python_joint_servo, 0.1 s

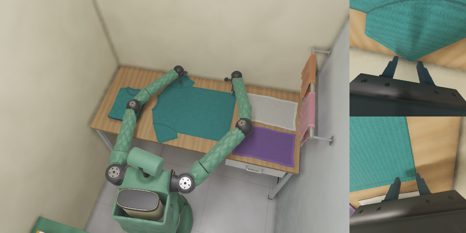R joints 111 44 -122 60 -69 83 -72, 968 -546 872, 0 0 -100, 99 -13 0, 40. L joints 96 4 -95 46 79 -65 38, 1124 -78 874, 49 -6 -87, 13 99 0, 50. Torso joints 460. Base. Camera -448 -414 2698, 52 16 -84, 15 -98 -10
right.servo_j([1.938, 0.773, -2.124, 1.051, -1.210, 1.449, -1.256])
right.gripper.move(0.040)
left.servo_j([1.668, 0.068, -1.661, 0.794, 1.384, -1.143, 0.656])
left.gripper.move(0.050)
torso.move(0.460)
base.move(0.000, 0.000, 0.000)

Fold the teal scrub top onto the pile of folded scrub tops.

right.servo_j([1.919, 0.782, -2.128, 1.059, -1.215, 1.424, -1.256])
left.servo_j([1.640, 0.057, -1.648, 0.769, 1.361, -1.130, 0.646])
torso.move(0.462)
